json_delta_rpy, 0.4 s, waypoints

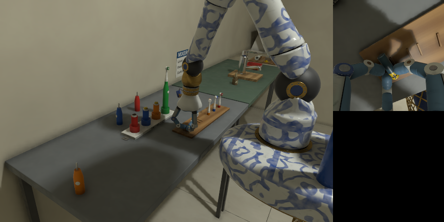R 391 -37 817, 0 0 -100, -91 -42 0, 12, tips 0 -16 131, 16 8 133, -9 2 133. Base. Camera 40 739 1274, 46 -79 -41, -86 -51 4

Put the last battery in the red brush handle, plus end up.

{"arm": {"position": {"x": 21.0, "y": 15.0, "z": 87.9}, "rotation": {"roll": -12.3, "pitch": 14.3, "yaw": 17.4}, "grip": 0.00, "thumb": {"thumb_x": 0.0, "thumb_y": 0.6, "thumb_z": -0.4}, "index": {"index_x": -6.1, "index_y": -2.4, "index_z": -3.2}, "middle": {"middle_x": 5.9, "middle_y": -0.1, "middle_z": -3.7}}}
